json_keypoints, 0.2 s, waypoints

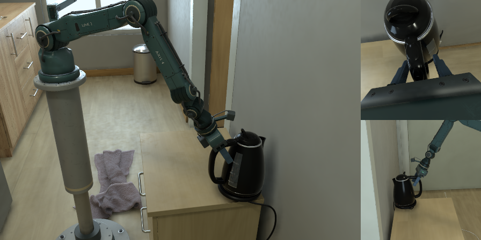R 536 -276 165, 52 5 -86, 10 -99 0, 60. Camera 232 -1162 793, 15 87 -48, 99 -17 1
{"arm": {"points": [474.5, -282.7, 267.7, 532.3, -236.6, 165.1, 540.4, -316.0, 165.0]}}

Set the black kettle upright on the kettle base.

{"arm": {"points": [449.9, -284.7, 289.6, 508.9, -233.3, 187.8, 518.1, -323.7, 188.1]}}
